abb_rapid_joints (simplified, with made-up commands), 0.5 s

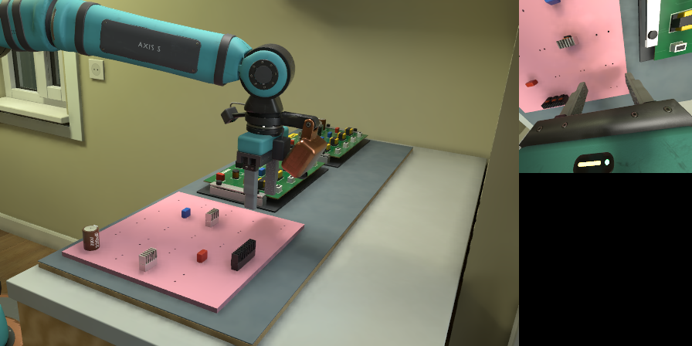R joints -9 8 91 0 81 17, 731 105 79, 0 1 -100, 15 99 1, 68. Camera 975 -674 409, -29 90 -33, 95 32 5
MoveAbsJ [-8.7,7.9,90.7,0.4,81.3,17.1], v10, fine, tool0;
g_MoveTo 68.4;

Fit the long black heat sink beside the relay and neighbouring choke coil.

MoveAbsJ [2.3,9.0,89.6,0.0,81.3,6.1], v300, fine, tool0;
